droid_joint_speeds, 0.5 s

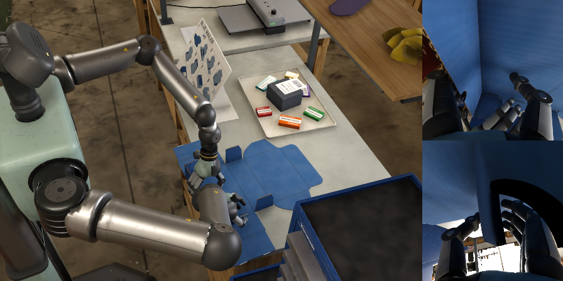R joints 85 41 -121 113 -31 -46 56, 565 -147 35, 61 12 -79, 0 99 15, 32, tips 0 -26 145, 23 23 147, 0 24 147, -23 24 147. L joints 92 12 -122 85 -45 20 -10, 492 -22 30, -19 -29 -94, 98 1 -20, 65, tips 0 41 145, 23 -41 146, 0 -41 146, -23 -41 147. Torso joints 814. Base. Camera 157 -859 1225, 27 64 -72, 92 -40 -1

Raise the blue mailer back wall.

[0.12, -0.05, 0.16, -0.18, -0.38, 0.49, 0.14, 0.75, 0.000, 0.000, 0.000, 0.000, 0.000, 0.000, 0.000, 0.000, 0.000, 0.000, 0.000, 0.000, 0.00, 0.00, 0.00, 0.00, 0.00, 0.00, 0.00, 0.41, 0.000, 0.000, 0.000, 0.000, 0.000, 0.000, 0.000, 0.001, 0.003, 0.000, 0.000, 0.000, 0.000, 0.000, 0.000, 0.000]
